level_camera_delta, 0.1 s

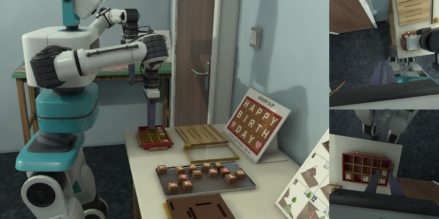R -49 521 1310, 0 100 0, -20 0 98, 33. L -142 344 1454, 0 100 0, 20 0 -98, 14. Base. Camera 562, 0 33 95, 100 -2 0

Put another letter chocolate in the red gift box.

R500496500500500500508 L500500500500500500500 B500500500
